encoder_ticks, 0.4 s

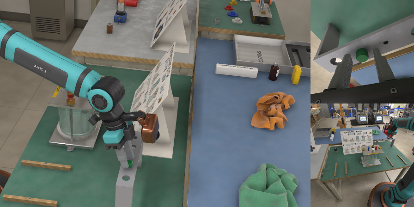R joints 35 -3 107 1 56 -2, 584 -360 928, 27 -17 -95, 54 84 0, 36. Camera 334 -1427 1841, 24 80 -54, 97 -24 7
2444,2018,3267,2058,2689,2020,36

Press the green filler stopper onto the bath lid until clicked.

2444,2018,3277,2058,2674,2020,9
